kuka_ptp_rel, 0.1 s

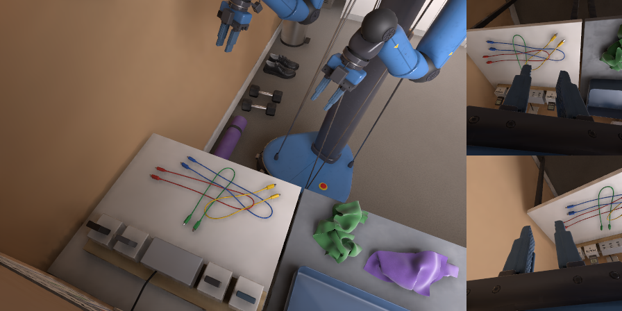R joints 9 0 130 0 -109 -16, 464 -277 1102, 37 -6 -93, -11 99 -11, 30. L joints -19 -4 135 0 -109 26, 417 98 1102, 35 -12 -93, -9 98 -16, 35. Torso joints 830. Base. Camera 1005 363 1656, -40 -42 -82, -75 66 3

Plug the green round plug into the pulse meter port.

R: PTP_REL {A1 0.02, A2 0.13, A3 -0.24, A4 0.01, A5 0.06, A6 -0.01}
L: PTP_REL {A1 0.02, A2 0.15, A3 -0.22, A4 0.01, A5 0.01, A6 -0.01}
L: GRIP(29.5)
SET_base({forward 1.7, left -0.6, turn_left 0.13})
